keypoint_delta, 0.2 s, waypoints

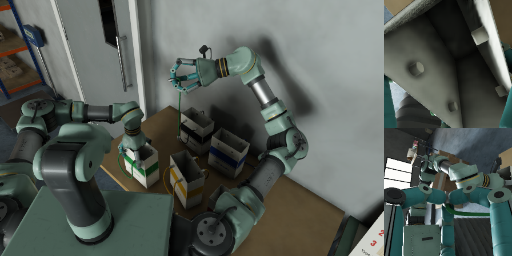R -40 430 691, -94 34 5, 34 94 -11, 7, tips 0 -12 132, 9 5 132, -10 6 132. L -188 804 672, 0 100 -1, 68 1 74, 97, tips 0 62 146, 47 -27 147, -46 -27 146. Base. Camera 1801, 4 68 73, 100 -6 0

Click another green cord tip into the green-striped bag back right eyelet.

R500500500501504499498496500t500517487i478488480m522487479 L500500500497500497503500503t500500500i494504500m499500500 B500500500
